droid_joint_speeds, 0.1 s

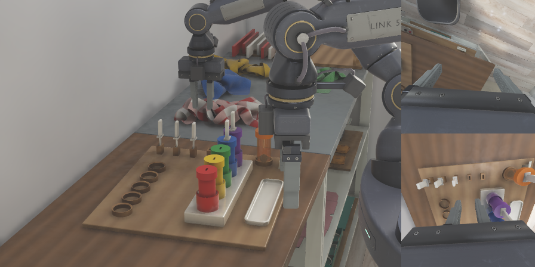R joints 14 35 3 71 -23 72 -83, 542 -366 179, -1 -1 -100, -98 20 1, 28. L joints 10 -1 -3 91 -20 85 -12, 361 380 325, 0 0 -100, 0 100 0, 110. Torso joints 586. Base. Camera 415 1267 758, 8 -92 -37, -100 -7 -2

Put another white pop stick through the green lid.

[0.26, 0.42, -0.03, -0.53, 0.03, 0.00, -0.33, 0.74, 0.00, 0.00, 0.00, 0.00, 0.00, 0.00, 0.00, 0.00, 0.000, 0.000, 0.000, 0.00]
